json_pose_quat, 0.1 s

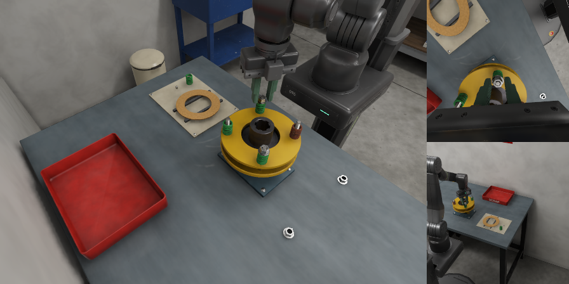R 439 2 168, -1 0 -100, -87 50 1, 25. Base. Camera 843 299 581, -41 -49 -77, -76 65 -1
{"arm": {"position": [0.439, 0.002, 0.168], "rotation": [0.002, 0.500, -0.866, -0.002], "gripper": 0.025}, "base": [0.000, 0.000, 0.000]}

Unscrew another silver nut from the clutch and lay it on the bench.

{"arm": {"rotation": [0.002, 0.326, -0.945, -0.003], "gripper": 0.008}}
